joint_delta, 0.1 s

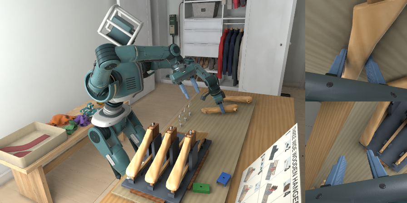R joints 136 31 -116 105 -79 71 113, 500 -117 272, 47 -1 -88, -62 -71 -33, 44. L joints 80 45 -89 93 60 -82 77, 558 272 27, 31 21 -93, -46 89 5, 38. Torso joints 347. Base. Camera 837 -1083 678, -45 80 -40, 88 47 -6

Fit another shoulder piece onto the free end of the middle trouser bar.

L500500500500500500500462
